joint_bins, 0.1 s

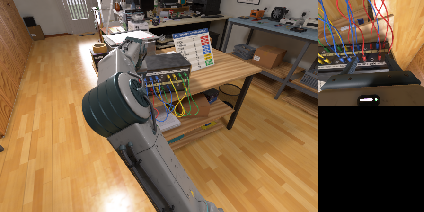R joints -50 37 -62 80 43 53 -20, 705 127 931, 52 5 -85, -9 100 0, 82. Torso joints 293. Base. Head -11 39. Camera 8 134 1316, 76 -15 -63, -19 -98 0

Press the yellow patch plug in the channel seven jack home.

122 116 122 138 120 127 124 239 127 128 128 128 128 128
